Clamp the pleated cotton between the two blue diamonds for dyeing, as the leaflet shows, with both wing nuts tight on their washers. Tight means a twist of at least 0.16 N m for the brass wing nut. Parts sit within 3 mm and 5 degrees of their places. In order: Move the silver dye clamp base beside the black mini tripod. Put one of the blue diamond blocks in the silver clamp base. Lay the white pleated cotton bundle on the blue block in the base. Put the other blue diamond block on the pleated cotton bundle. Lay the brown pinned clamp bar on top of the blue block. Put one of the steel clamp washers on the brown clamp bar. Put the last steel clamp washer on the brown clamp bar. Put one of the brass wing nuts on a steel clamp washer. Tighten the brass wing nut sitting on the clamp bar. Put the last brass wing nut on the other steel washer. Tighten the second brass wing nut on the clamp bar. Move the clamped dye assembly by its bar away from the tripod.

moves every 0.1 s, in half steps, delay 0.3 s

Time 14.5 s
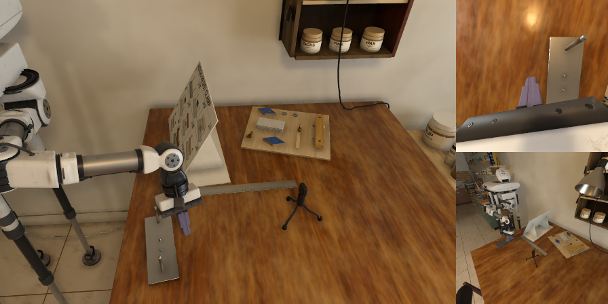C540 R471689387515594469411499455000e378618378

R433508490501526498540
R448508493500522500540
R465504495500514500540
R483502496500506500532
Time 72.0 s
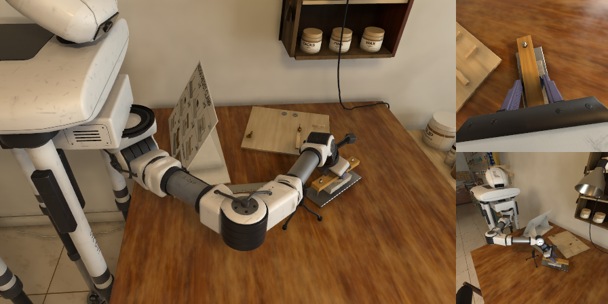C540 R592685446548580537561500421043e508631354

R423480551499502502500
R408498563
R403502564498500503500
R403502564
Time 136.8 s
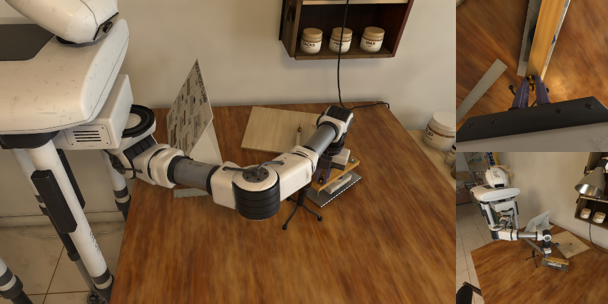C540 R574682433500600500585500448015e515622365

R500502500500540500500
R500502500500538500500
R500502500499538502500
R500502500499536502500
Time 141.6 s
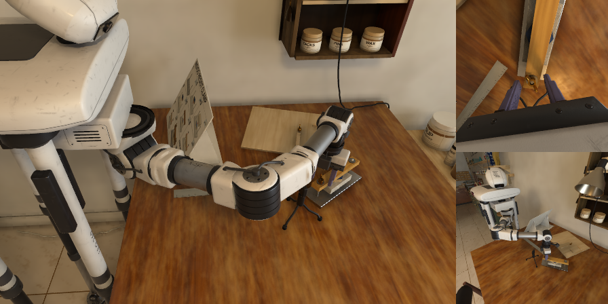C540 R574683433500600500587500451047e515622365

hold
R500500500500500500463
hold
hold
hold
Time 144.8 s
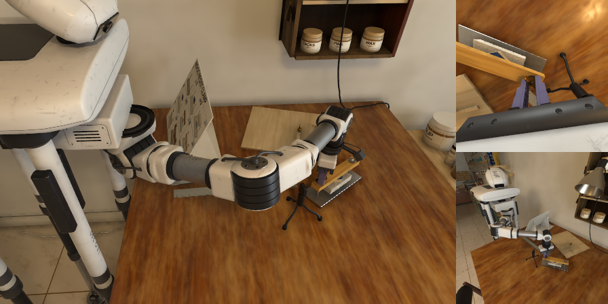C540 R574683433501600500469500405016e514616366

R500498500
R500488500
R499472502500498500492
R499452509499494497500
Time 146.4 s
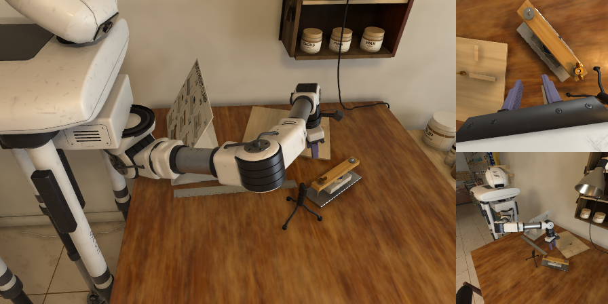C540 R572675462528596510521504402040e518612376

R500516583501456491500
R501516584500456493500
R503520580499456494500
R503520580498456496500
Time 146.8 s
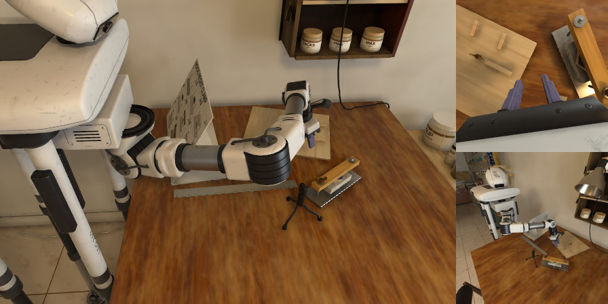C540 R571677479532593519550500413040e523615385

R505522579497456498500
R506522580496456502500
R509524579495456504500
R510524577494456506500
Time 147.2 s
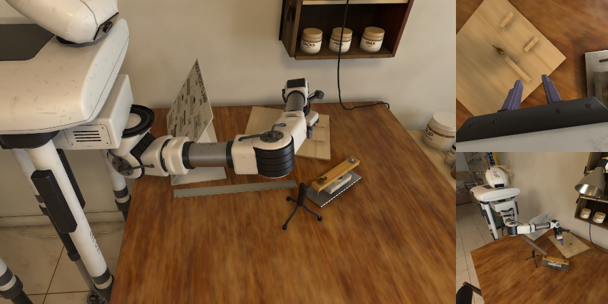C540 R572681494528592526572497430040e526620394

R511526576492456505500
R512524571494460506500
R511522561494464506500
R507516545495474504500
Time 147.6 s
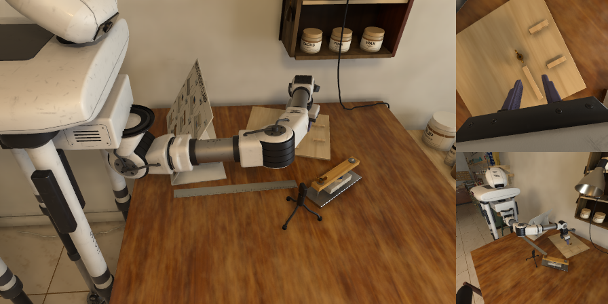C540 R574686510517594529590497456040e529627410

R505510529496484502500
R503504514497492501500
hold
hold
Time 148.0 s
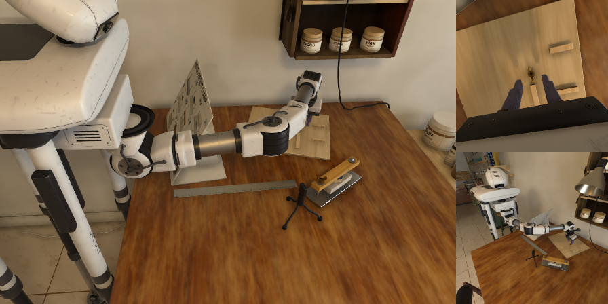C540 R576690522506596528598500480040e529632427

hold
hold
hold
hold
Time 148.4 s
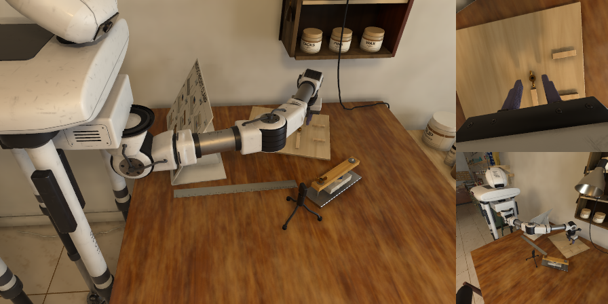C540 R576691524504596527599500484040e528633431

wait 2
R500504500497500501487
R500510500493500500500
R500518500485500502500
R499524502479500503500
R499526502476500504500
R499524502477500502500
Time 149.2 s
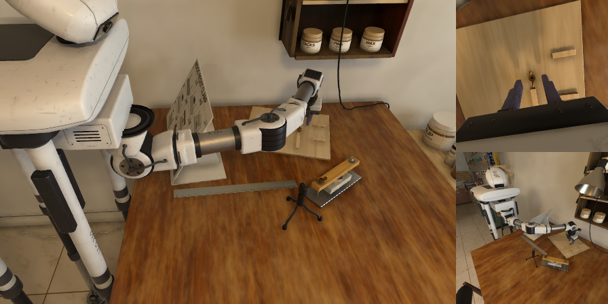C540 R576691524504597525599500483040e528633432

R500520500482500503500
R500518500485500502500
R501516498487500501500
R499510502490500501500
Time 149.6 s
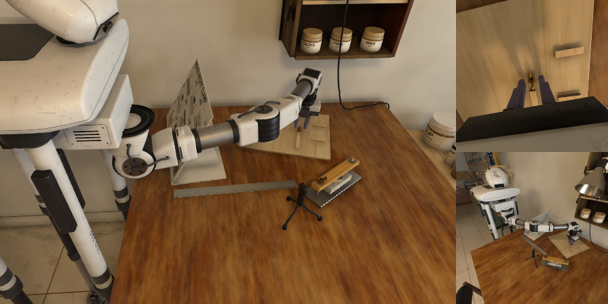C540 R576696524501599510599500483027e524634444

R500506500
hold
hold
R500500500500500500473
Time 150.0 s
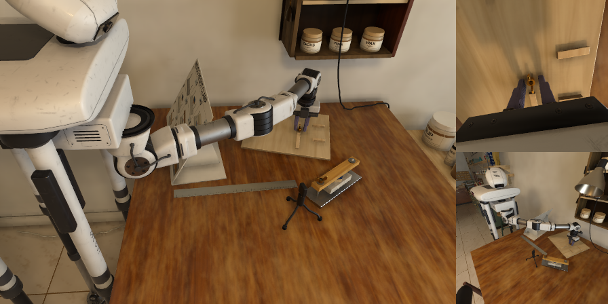C540 R576699524500600501599500483027e521636452

hold
hold
hold
hold
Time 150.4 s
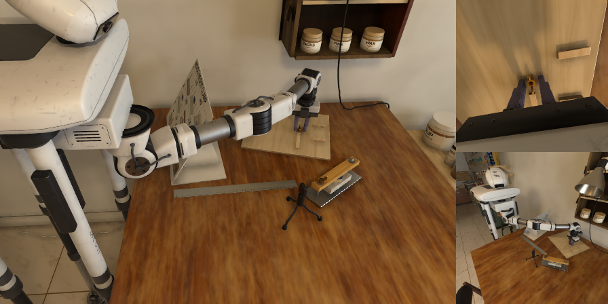C540 R576700524500600500599500483027e521636453

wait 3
R500496500504500500500
R500490500510500499500
R500478500518500497500
R501468498527500496500
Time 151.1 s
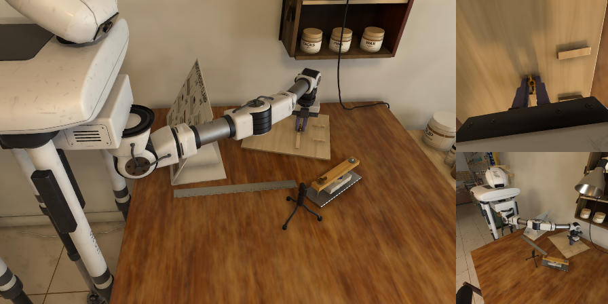C540 R576700524500600500599500483015e521636453

R504458493531498492500
R507452485531492489500
R514454471519482486500
R522462457503474481500
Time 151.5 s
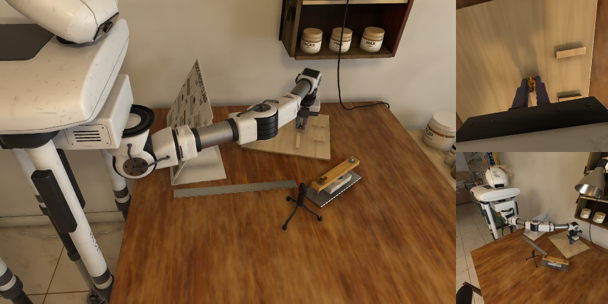C540 R576695524503599514599500483015e527633437

R528468452493470477500
R528468452491470477500
R529468450490470479500
R528468449490470479500
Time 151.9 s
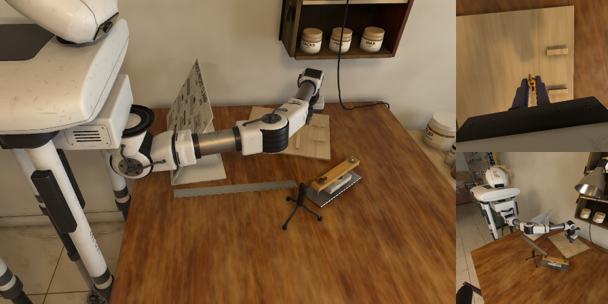C540 R579687519510596525599491494015e529630426

R528472449490468479500
R528472449490468482500
R529472447489466484500
R530472446490466486500
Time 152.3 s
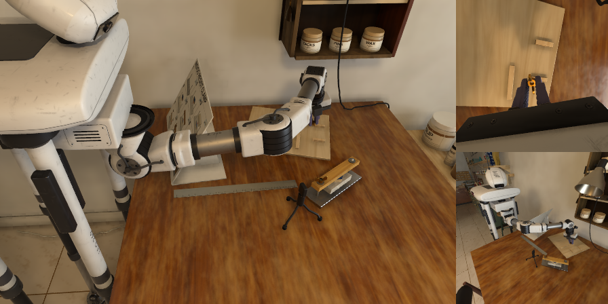C540 R585681509520596521596476516015e529624417

R530474446489466488500
R528476444489464491500
R528478444488464492500
R529480443489464495500
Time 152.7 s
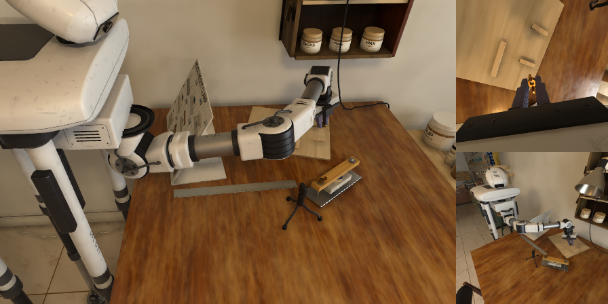C540 R590675498527594520585467540015e528621409

R526484443488464500500
R525488442487464501500
R523492446487464506500
R523494446485466509500
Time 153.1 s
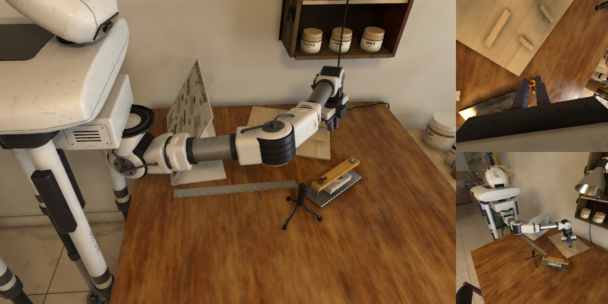C540 R596670486527594519570467563015e528619402

R523496448483466513500
R523500448484468514500
R519502451483468515500
R518506450484468514500
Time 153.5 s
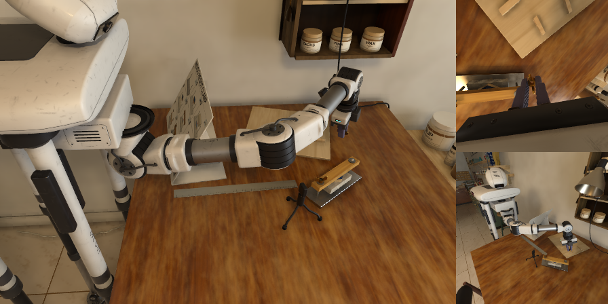C540 R601668473517597515551478583015e528620402

R516510456485466512500
R518514457486466510500
R514518466489468507500
R509522478492472502500
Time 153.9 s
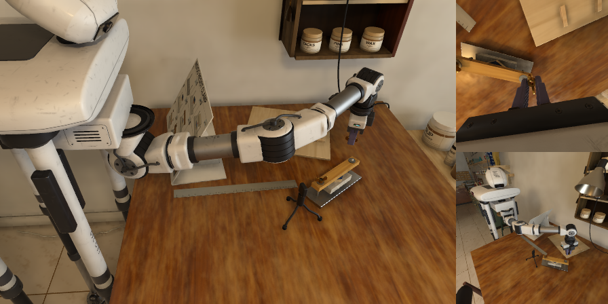C540 R605669463504600507532492594015e529621409

R505526489496482500500
R502526494
R500518500
hold
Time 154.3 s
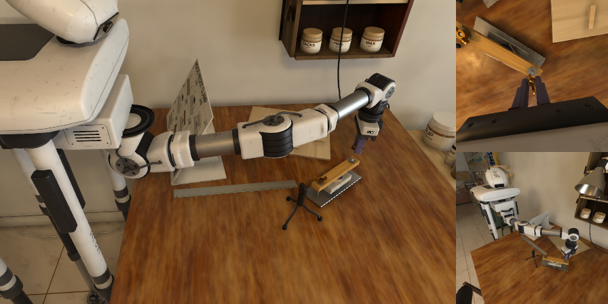C540 R607672457499600501513499599015e529623413

hold
R500500500
hold
hold
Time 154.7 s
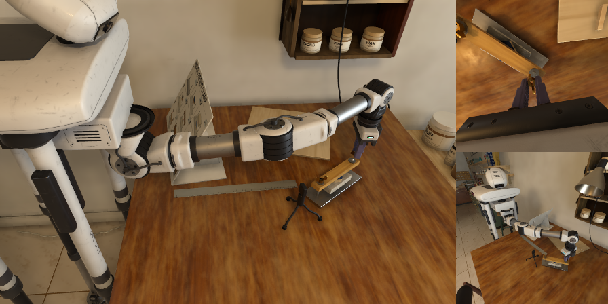C540 R607676457500600500510500599015e529625413

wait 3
R498506503
R498514506
R497522508
R497522508
R498518503501500498500
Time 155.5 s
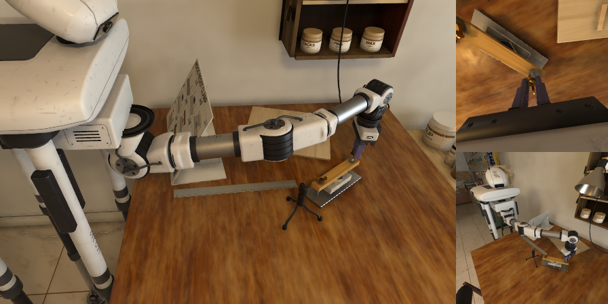C540 R607676457500600500510500599015e529625413

R499512502
R500510500
R500510500
hold
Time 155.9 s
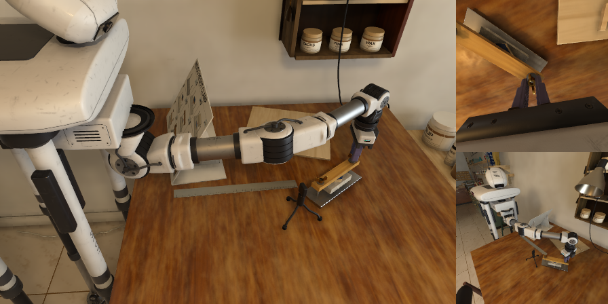C540 R607681458500600500510500599015e529627411

hold
R500500500
R500496500
R500494500
R498494499
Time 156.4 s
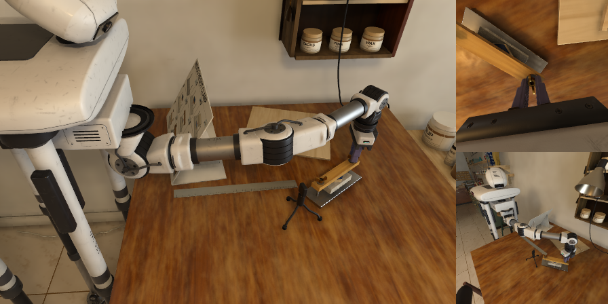C540 R607681458500600500510500599015e530627411

R498496499
R498500499
R500504500
R500508500
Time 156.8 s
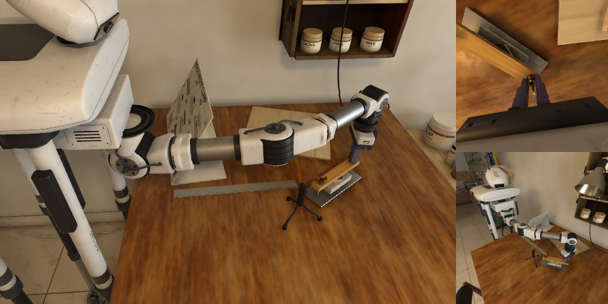C540 R607681458500600500510500599015e530627411

hold
hold
R500500500
R500494500
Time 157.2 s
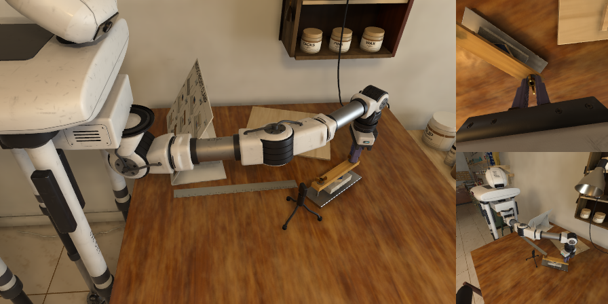C540 R607681458501600500510499599015e530627411

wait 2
R500502500
R500506500
R500506500
R500506500
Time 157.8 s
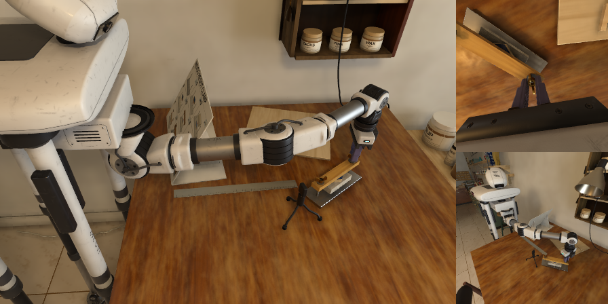C540 R607681458500600500510499599015e529627411

hold
hold
R500504500500520500500
R500504500499558502500
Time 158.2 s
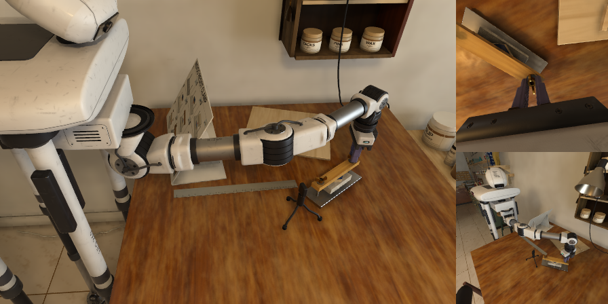C540 R607681458501600500510500599015e530627411

R500504500499590502500
R500504500500602500500
R500504500500602500500
R500502500499602502500
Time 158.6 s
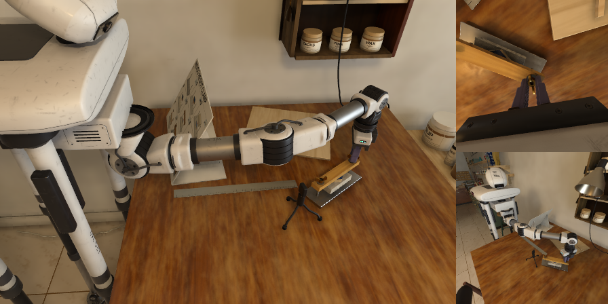C540 R607681458500600500535500594015e530627411

R500504500499602502500
R500504500500602500500
R500504500500602500500
R500504500499602502500
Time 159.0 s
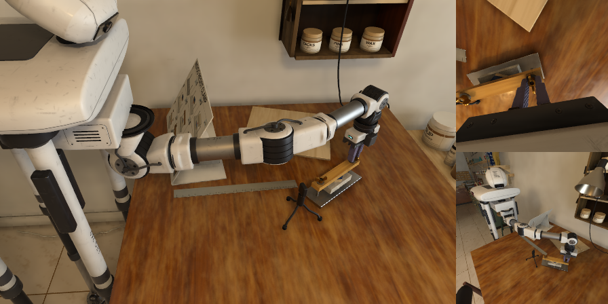C540 R607681458500600500588500548015e529627412

R500502500499602502500
R500502500499602502500
R500502500500602500500
R502502501500602500500
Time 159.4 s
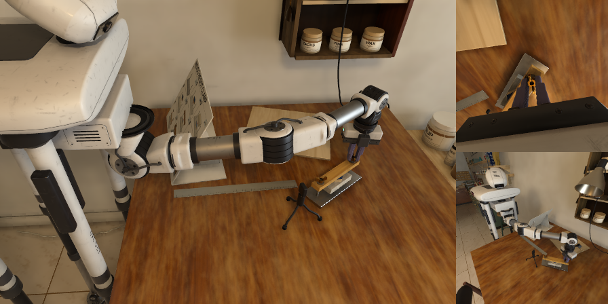C540 R607681458500600500598500479015e529626411

R502502501499600502500
R502502501499600502500
R503502499500602500500
R501502498500602500500
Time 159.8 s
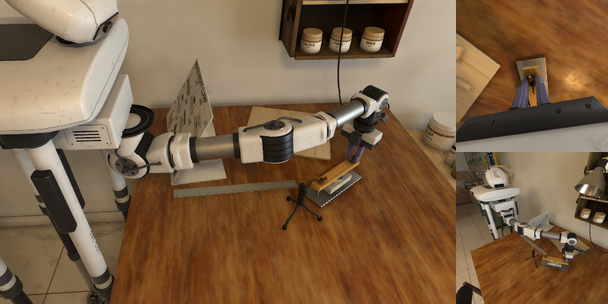C540 R606681458500600500560500420015e529625411

R501502498500602500500
R501502498497602501500
R501502498499602502500
R501502498499602502500
